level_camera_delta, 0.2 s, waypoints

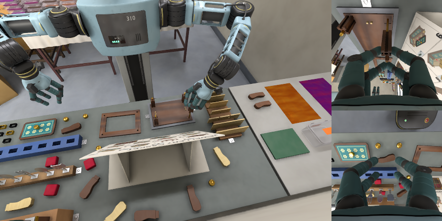R -477 509 415, 0 100 0, 98 0 19, 33, tips 19 -25 131, 19 25 131, -19 25 131, -19 -25 131. L 102 557 421, -48 88 -6, 18 3 -98, 12, tips 19 13 130, 19 -15 130, -19 -5 127, -19 5 127. Base. Camera 691, 0 82 57, 100 1 0

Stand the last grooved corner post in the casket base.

R500500500500500500499t500500500i500501500m500499499r500500500 L500522500500500500488t500472484i500540471m500528478r500471477
